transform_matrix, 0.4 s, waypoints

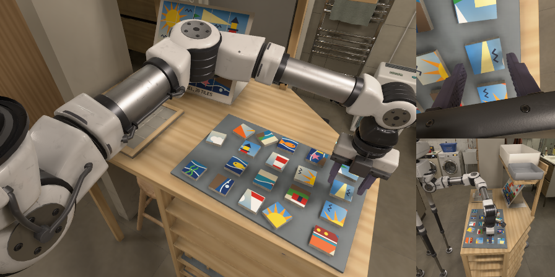R 692 -366 47, 0 0 -100, -3 -100 0, 54. Base. Camera 222 -266 539, 62 36 -69, 50 -87 -1
matrix: 1.000 -0.028 0.003 0.692 -0.028 -1.000 -0.005 -0.366 0.003 0.005 -1.000 0.047; gripper: 0.054
base: 0.000 0.000 0.000

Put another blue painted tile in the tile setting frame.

matrix: 1.000 -0.028 0.002 0.693 -0.028 -1.000 -0.005 -0.365 0.003 0.005 -1.000 0.025
